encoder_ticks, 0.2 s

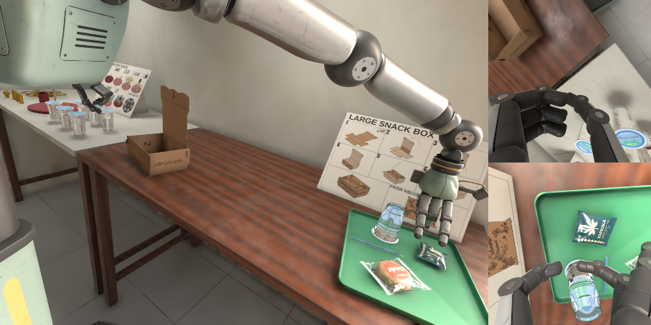R joints 69 61 -142 14 -45 60 -92, 333 -825 64, -6 2 -100, -97 24 6, 19, tips 0 -19 129, 23 103 129, 0 18 130, -23 100 132. L joints 100 60 -117 105 -54 5 62, 540 283 145, 16 -26 -95, -28 91 -30, 0, tips 0 0 145, 23 -11 108, 0 -11 108, -23 -11 108. Torso joints 798. Base. Camera -305 -440 400, 91 14 -38, 20 -97 13
2829,2747,428,2213,1539,2729,998,19,0,-19,129,23,103,129,0,18,130,-23,100,132,3182,2731,722,3240,1438,2099,2757,0,0,0,145,23,-11,108,0,-11,108,-23,-11,108,798,0,0,2048

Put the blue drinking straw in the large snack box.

2889,2814,562,2269,1355,2578,800,19,0,-19,129,23,103,129,0,17,131,-23,104,127,3180,2731,722,3241,1440,2097,2757,0,0,0,145,23,-11,108,0,-11,108,-23,-11,108,799,0,0,2048
